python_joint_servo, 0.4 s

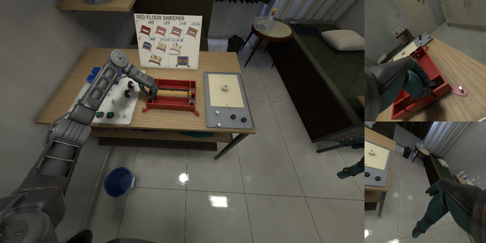R joints 107 92 -89 128 -108 83 -128, 450 -410 1077, -1 0 -100, 96 -29 -1, 96, tips 15 -12 123, 21 106 124, 4 106 125, -13 107 122. L joints 51 43 -31 68 87 -91 -67, 607 340 910, 1 -1 -100, -22 98 -1, 10, tips 15 -32 124, 24 -58 125, 6 -57 125, -10 -43 56. Torso joints 298. Base. Head 19 61. Camera 222 21 1444, 45 15 -88, 32 -95 0
right.servo_j([1.869, 1.603, -1.551, 2.228, -1.893, 1.441, -2.229])
right.gripper.move(0.096)
right.move_thumb(0.015, -0.012, 0.123)
right.move_index(0.021, 0.106, 0.124)
right.move_middle(0.004, 0.106, 0.125)
right.move_ring(-0.013, 0.107, 0.122)
left.servo_j([0.896, 0.743, -0.538, 1.184, 1.521, -1.580, -1.173])
left.gripper.move(0.010)
left.move_thumb(0.015, -0.032, 0.124)
left.move_index(0.024, -0.058, 0.125)
left.move_middle(0.006, -0.057, 0.125)
left.move_ring(-0.010, -0.043, 0.056)
torso.move(0.298)
base.move(0.000, 0.000, 0.000)
head.move(0.324, 1.071)

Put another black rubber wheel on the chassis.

left.gripper.move(0.009)
left.move_index(0.024, -0.059, 0.125)
